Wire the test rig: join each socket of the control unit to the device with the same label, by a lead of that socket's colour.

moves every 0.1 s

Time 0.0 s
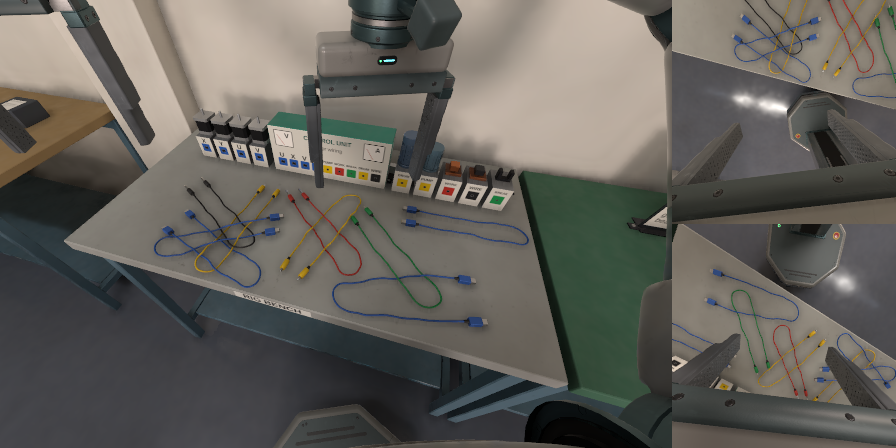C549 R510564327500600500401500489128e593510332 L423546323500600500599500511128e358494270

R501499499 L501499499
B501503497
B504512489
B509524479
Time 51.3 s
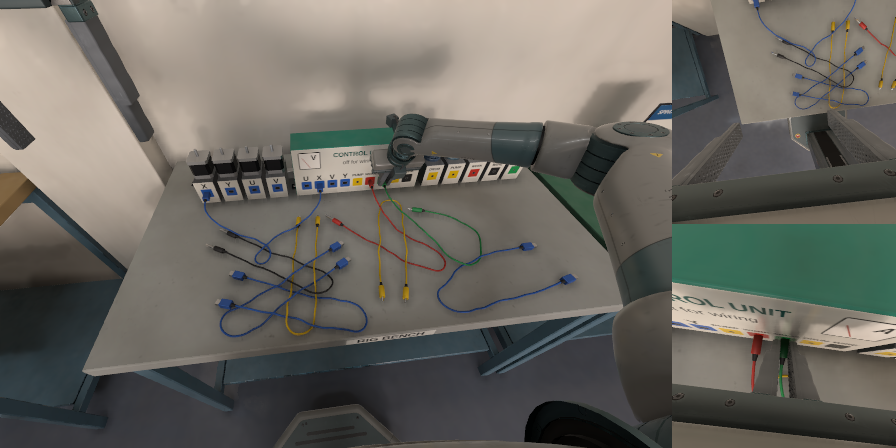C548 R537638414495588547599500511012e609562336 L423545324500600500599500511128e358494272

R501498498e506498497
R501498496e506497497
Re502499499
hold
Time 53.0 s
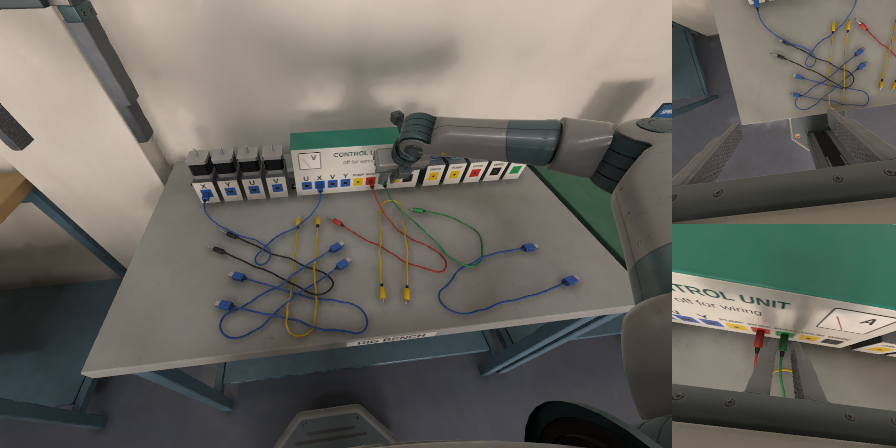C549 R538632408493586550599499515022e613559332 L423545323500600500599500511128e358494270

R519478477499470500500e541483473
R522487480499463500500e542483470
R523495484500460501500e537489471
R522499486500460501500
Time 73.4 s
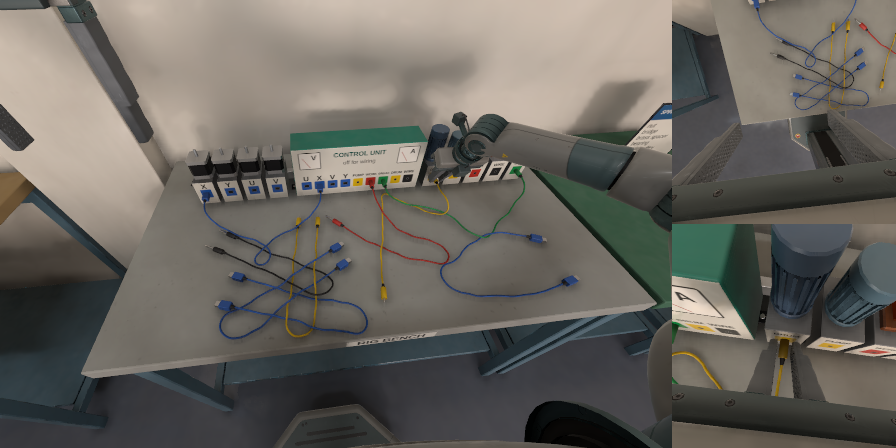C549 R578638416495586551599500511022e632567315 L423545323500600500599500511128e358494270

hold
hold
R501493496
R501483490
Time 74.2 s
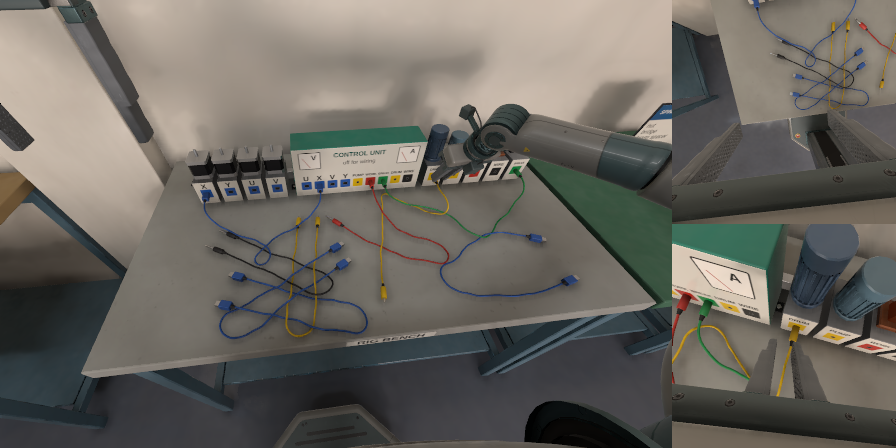C549 R574628405486587548596500530022e638563309 L423545323500600500599500511128e358494270

R470493451500454500500e517492480
R467498450500451500500
R466500449500449501500
R466500448499449501500
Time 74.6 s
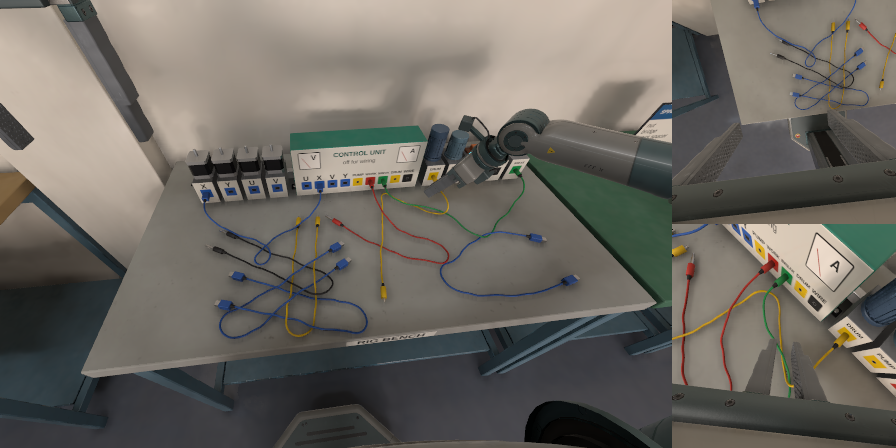C549 R565627391465587535570499571022e644561303 L423545323500600500599500511128e358494270

R467499448499449501500
R468500447499449501500
R468500447500449501500
R468500447500449501500
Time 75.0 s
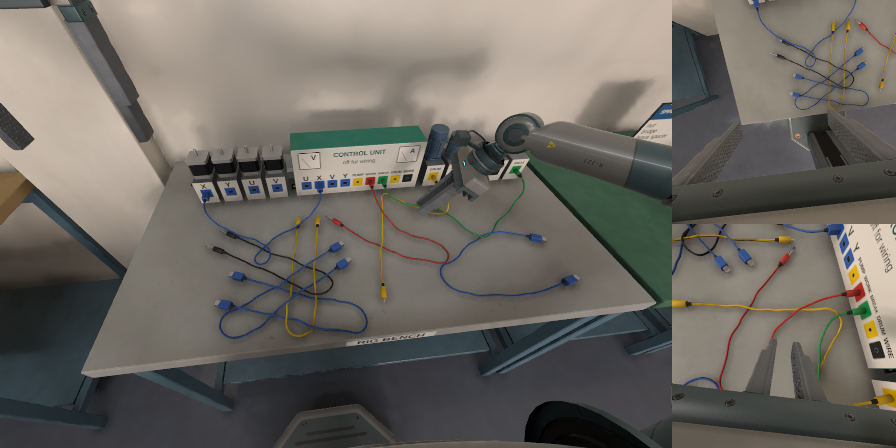C549 R553628371451587506511499599022e643562303 L423545323500600500599500511128e358494270

R469500447500449500500e480505524
R470500447499449500500e477504527
R471500447499449500500e472504531
R472499448499450500500e470504532
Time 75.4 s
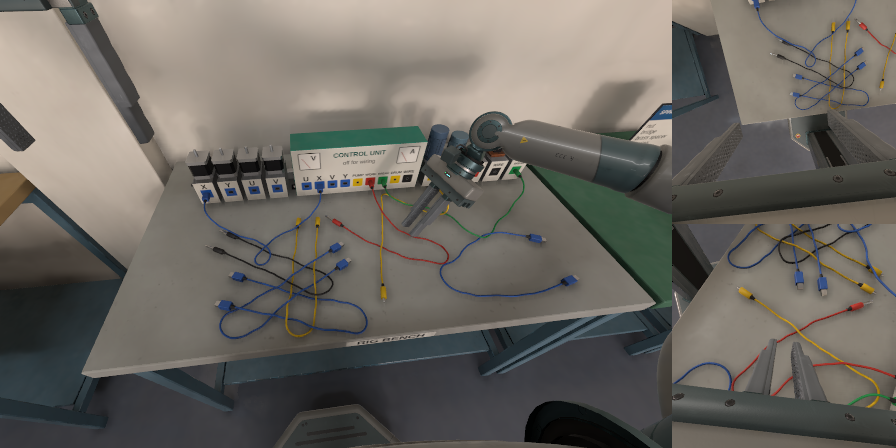C549 R544629356454587480460500592022e637564311 L423546323500600500599500511128e358494270

R473499448499450500500
R474499448500450500500
R474502448500450500500
R474506447500450500500
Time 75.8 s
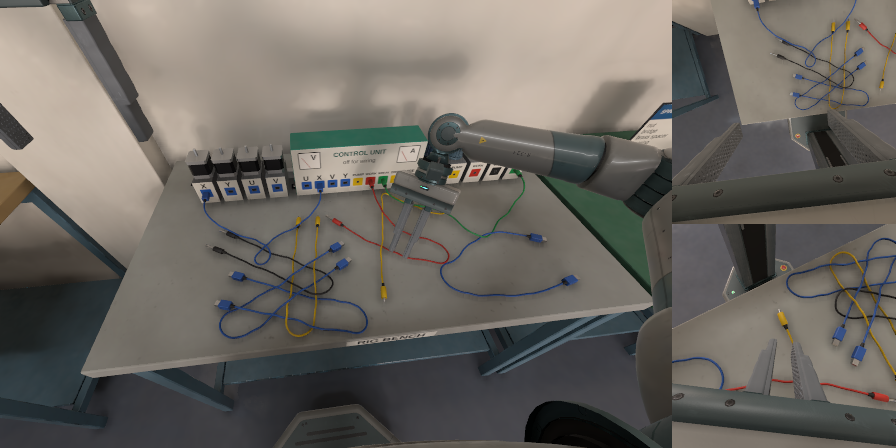C549 R535628339473587458416500554022e625565322 L423545323500600500599500511128e358494270

R477510451499455500540
R481511459499463500540e458509526
R487509471499475500540
R493505484500487500522
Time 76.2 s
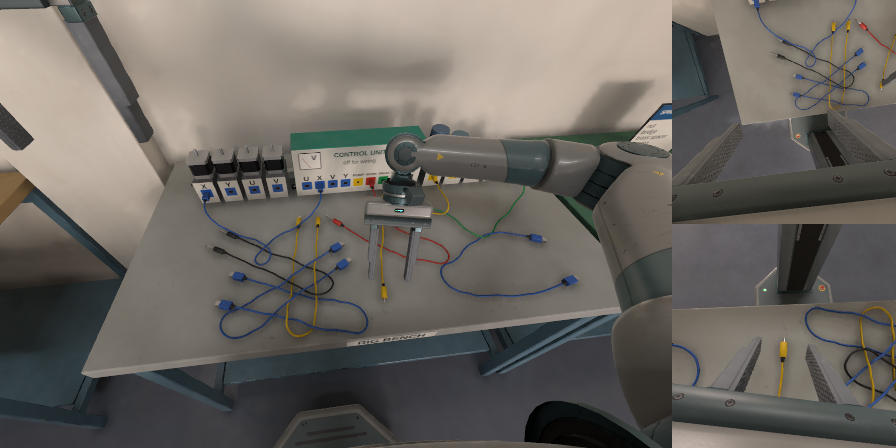C549 R528632324495587450400500510067e612569331 L423545323500600500599500511128e358494270

hold
hold
hold
hold
R500499499
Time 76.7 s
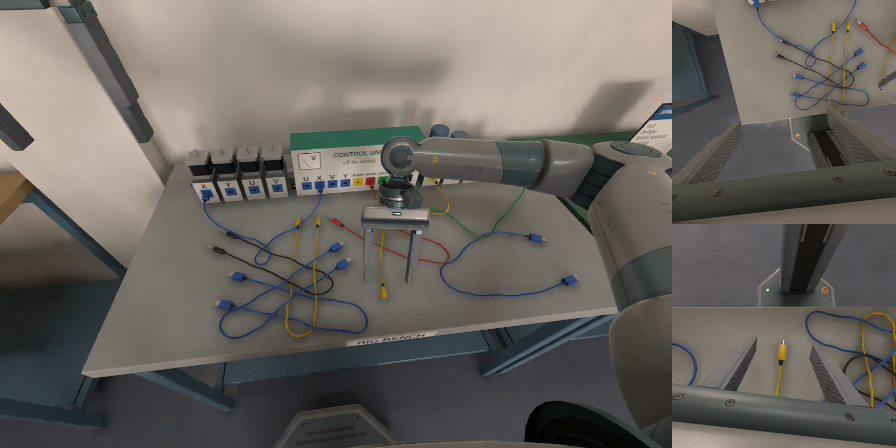C549 R527633323497587450400500506080e610569332 L423545323500600500599500511128e358494270

hold
hold
R500508499500500500460
R500518499500500500460
R500526499500499500460
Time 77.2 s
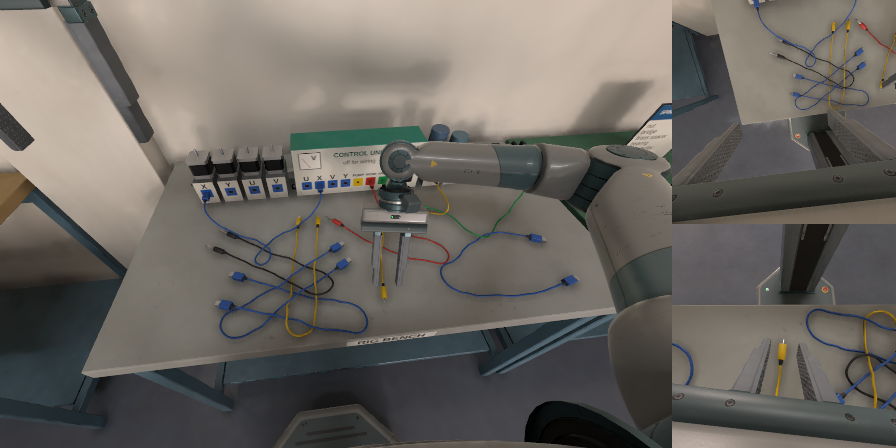C549 R527636323497587450400500506029e610571332 L423545323500600500599500511128e358494270

R500529499
R500527499
R500522498
R500514499
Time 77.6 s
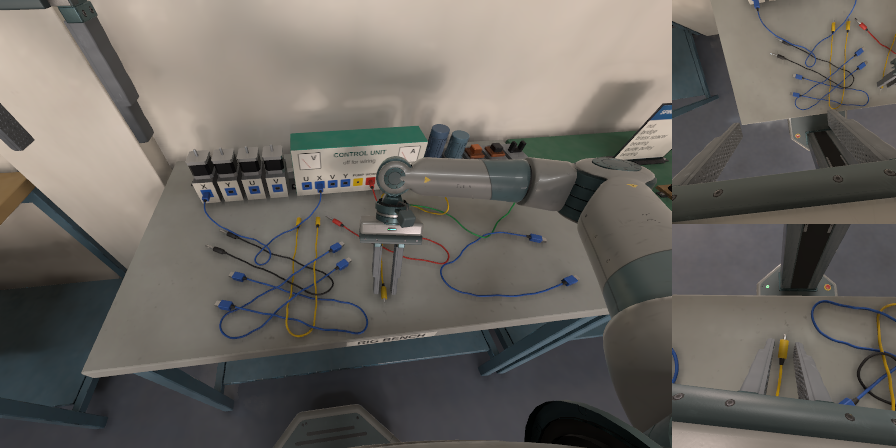C549 R527645323497586450400500505029e609576331 L423545323500600500599500511128e358494270

R501507499500500500471
hold
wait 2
R501498499
R501487499
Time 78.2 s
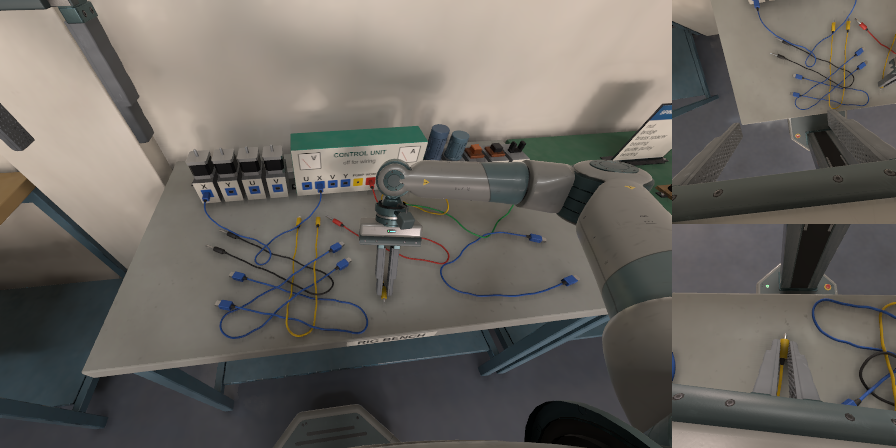C549 R527646323497586450400500505012e609577331 L423545323500600500599500511128e358494270

R501474501501502500500
R502462508501510500500e511477499
R503458517500521500500
R505467528499533500500
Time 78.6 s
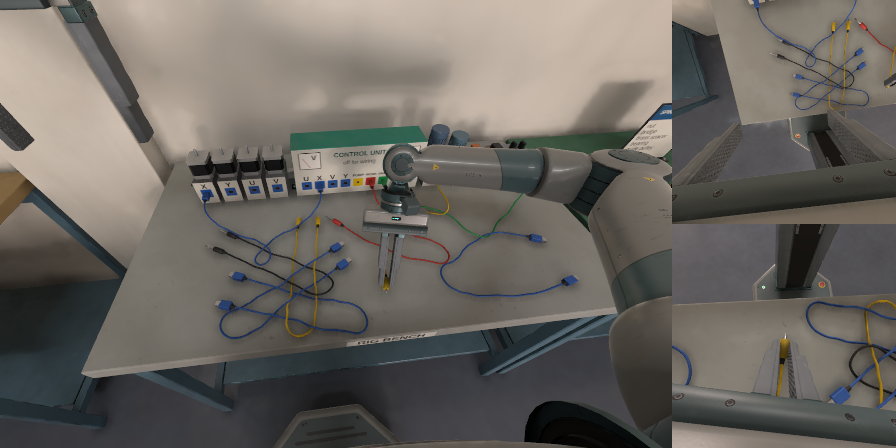C549 R527638324495587451401500511012e612571331 L423545323500600500599500511128e358494270

R507480536499542500500
R509492542500548500500
R509497545500550500500
R509499546501550500500e533495474
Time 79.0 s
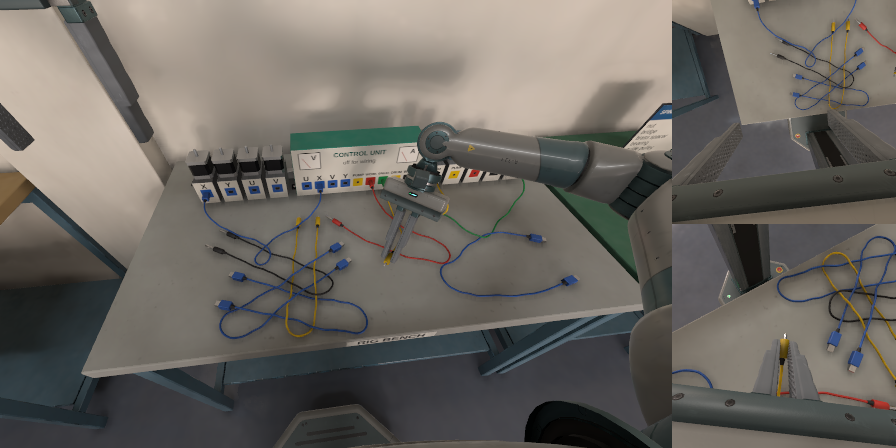C549 R529631337472587458418501557012e624568323 L423545323500600500599500511128e358494270

R510499546501550500500e530494475
R510499547501550500500e526495477
R511498547501550500500e523494479
R511498547501551500500
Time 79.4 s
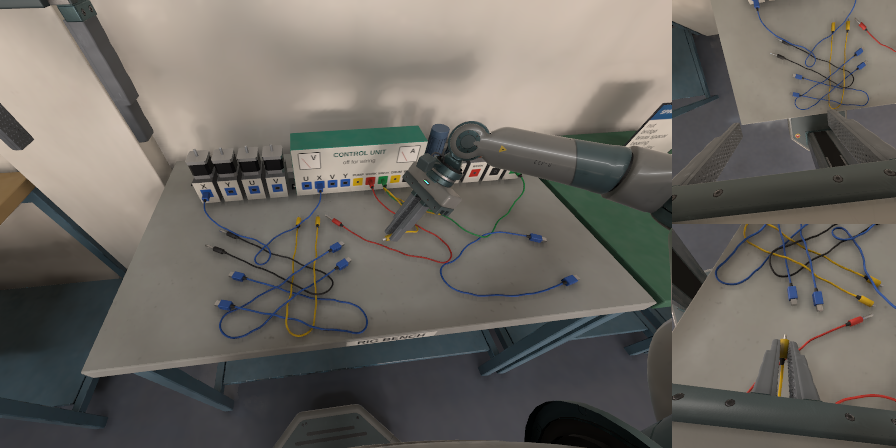C549 R532631353454587481463501593012e633566315 L423545323500600500599500511128e358494270

R512498547501551500500
R512498547501551501500
R512499547501550501500
R513499547500550500500
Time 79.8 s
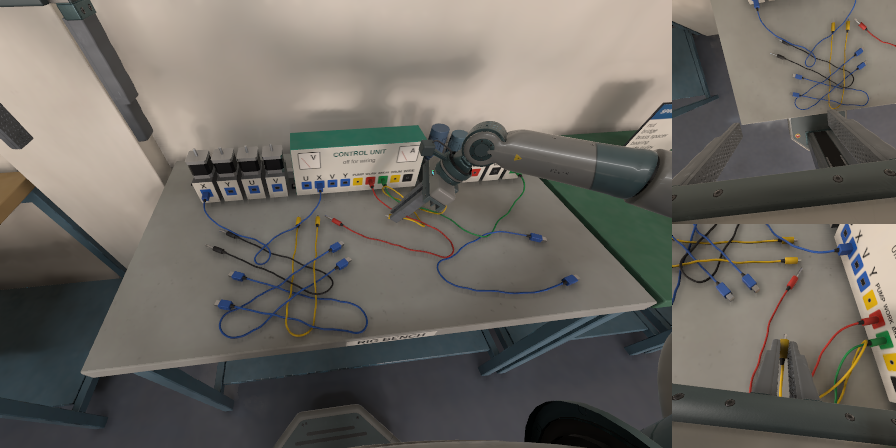C549 R537630371452587514529500596012e637564311 L423545323500600500599500511128e358494270

R514499546500550500500
R514498546501551500500
R515498545501551500500e481502519
R515499545501551500500
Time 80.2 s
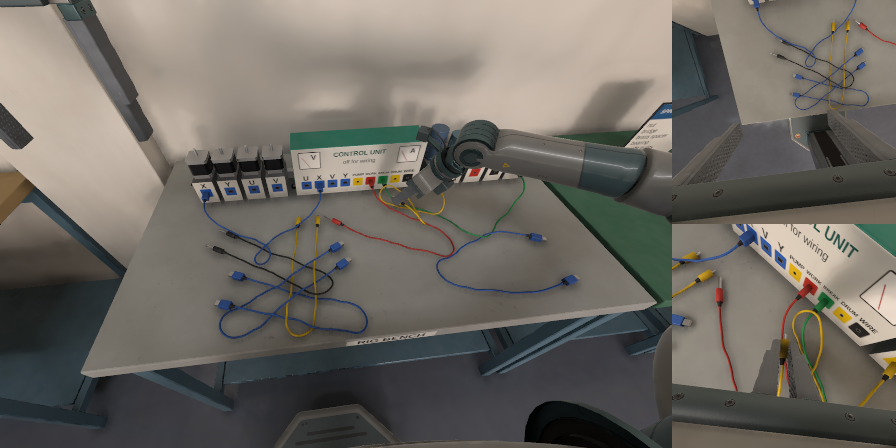C549 R542631387468587538577501563012e634565314 L423545323500600500599500511128e358494270

R515500544501548500500
R512506542501541499500
R509512538500531499500
R504517531500519499500
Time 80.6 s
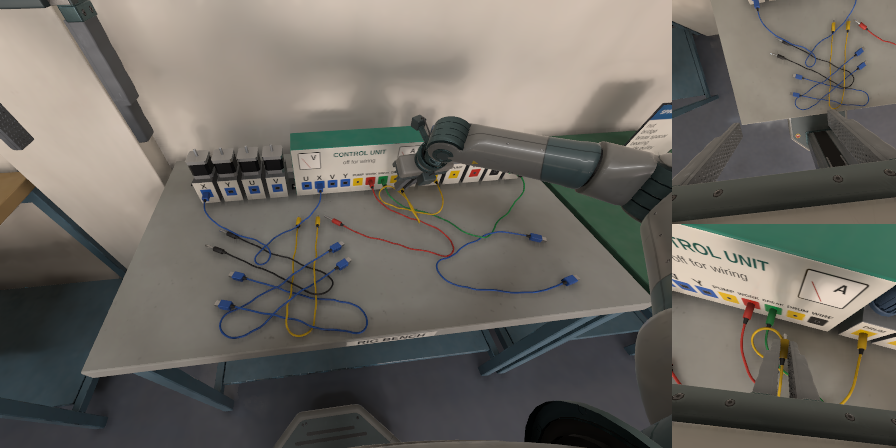C549 R547632401488587548597500523012e624568323 L423545323500600500599500511128e358494270

R501518523
R500513513501503500500
hold
hold
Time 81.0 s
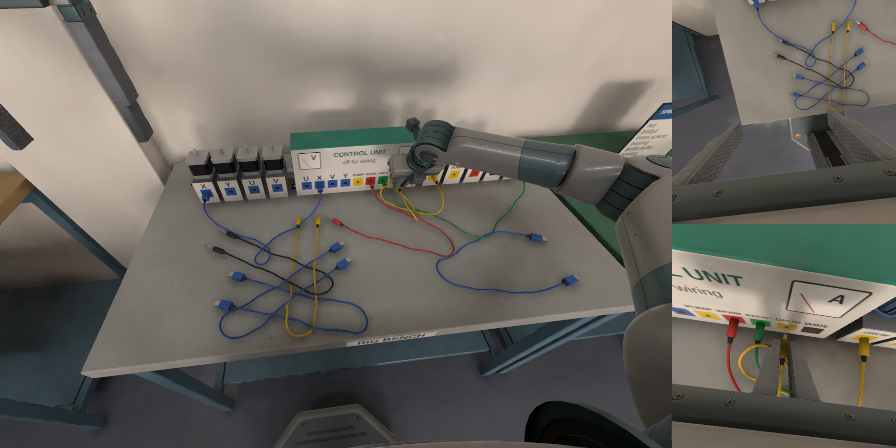C549 R547637408495587549599500511012e620571325 L423545323500600500599500511128e358494270

hold
hold
hold
R500499500504501500500
R499498502507501501500
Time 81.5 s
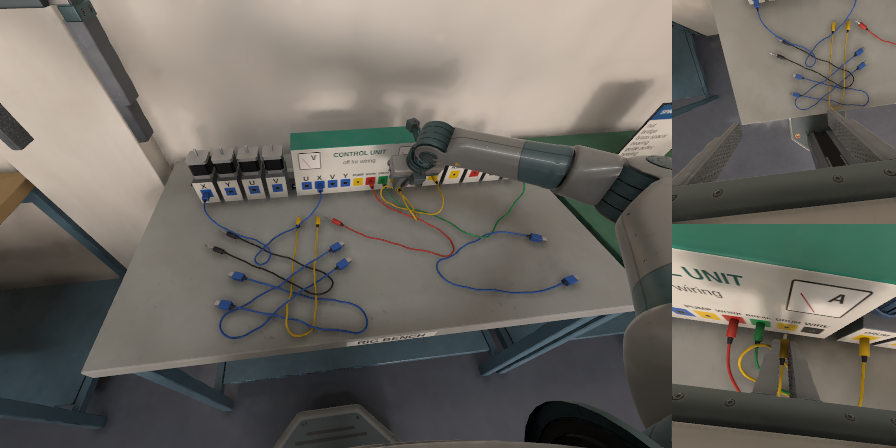C549 R547638408495586550599500511012e620571325 L423545323500600500599500511128e358494270

R499498504
R499498506504500501500
R499498508
R499499508
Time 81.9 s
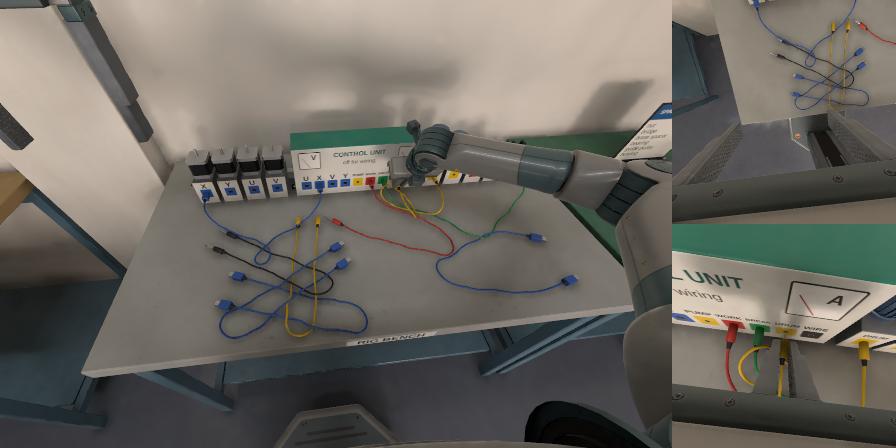C549 R547638411494583555599500510012e620572325 L423545323500600500599500511128e358494270

R498499510e493496506
R498498513e491497507
R498498516
R498497518
